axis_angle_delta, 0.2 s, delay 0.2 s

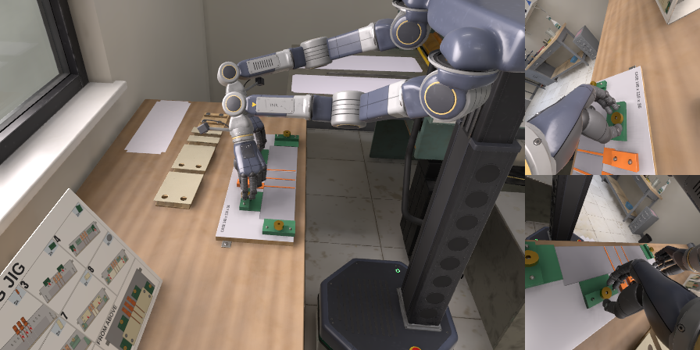R 522 -112 878, 0 0 -100, -66 75 0, 28, tips 14 26 124, 24 68 125, 7 68 125, -10 40 66, -21 39 59. L 521 113 872, 0 1 -100, 42 -91 -1, 27, tips 14 -26 124, 24 -68 125, 6 -68 125, -10 -40 66, -21 -39 60. Base. Camera 397 978 1578, 7 -80 -60, -100 -9 1

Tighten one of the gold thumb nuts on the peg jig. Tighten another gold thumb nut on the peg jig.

right position: 0.0 0.0 -1.1; rotation: -0.03 0.00 1.00 18.0; gripper: 2.8; thumb: 0.0 0.0 0.0; index: 0.1 -0.1 0.0; middle: 0.0 0.1 0.0; ring: 0.0 0.0 0.0; little: -0.1 0.0 0.0
left position: 0.0 0.0 -0.5; rotation: -0.05 0.00 1.00 5.5; gripper: 2.8; thumb: 0.0 0.0 0.0; middle: 0.0 0.0 -0.1; ring: 0.0 0.0 0.0; little: 0.0 0.0 0.0
base: 0.0 0.0 0.0
